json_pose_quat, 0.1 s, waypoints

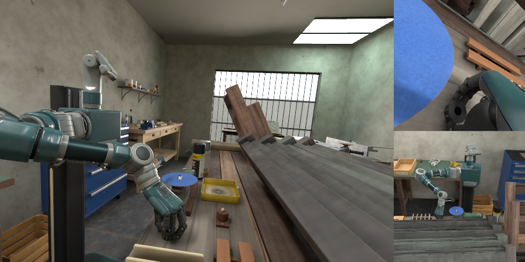R 534 -211 17, 0 0 -100, 99 -10 0, 35, tips 15 21 124, 24 71 126, 6 71 126, -10 40 66, -21 39 60. Base. Camera 712 -644 354, -26 96 -11, 96 27 7
{"arm": {"position": [0.534, -0.211, 0.017], "rotation": [0.000, 0.742, 0.670, 0.003], "gripper": 0.035, "thumb": [0.015, 0.021, 0.124], "index": [0.024, 0.071, 0.126], "middle": [0.006, 0.071, 0.126], "ring": [-0.010, 0.040, 0.066], "little": [-0.021, 0.039, 0.060]}, "base": [0.000, 0.000, 0.000]}

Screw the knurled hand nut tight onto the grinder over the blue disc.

{"arm": {"position": [0.533, -0.212, 0.017], "gripper": 0.017, "thumb": [0.015, 0.027, 0.124], "index": [0.024, 0.067, 0.126], "middle": [0.006, 0.067, 0.125], "little": [-0.021, 0.039, 0.059]}}
